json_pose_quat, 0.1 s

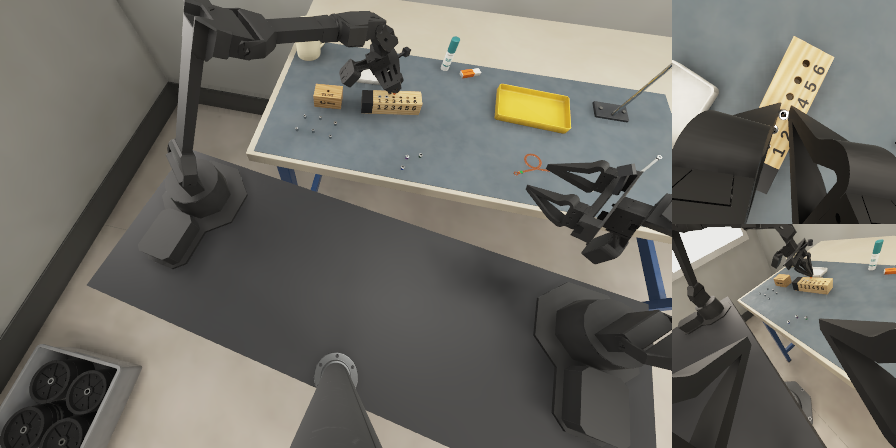R 219 -220 217, 41 83 -38, 88 -46 -6, 66. L 511 102 70, 28 -33 -90, -85 -52 -7, 9. Camera -152 21 630, 37 14 -92, 36 -93 0
{"right": {"position": [0.219, -0.220, 0.217], "rotation": [0.309, -0.719, -0.416, -0.464], "gripper": 0.066}, "left": {"position": [0.511, 0.102, 0.070], "rotation": [0.077, 0.847, -0.483, 0.207], "gripper": 0.009}}

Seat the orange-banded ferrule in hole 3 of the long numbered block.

{"right": {"rotation": [0.309, -0.718, -0.416, -0.465]}, "left": {"position": [0.511, 0.102, 0.067], "rotation": [0.076, 0.847, -0.483, 0.206], "gripper": 0.000}}
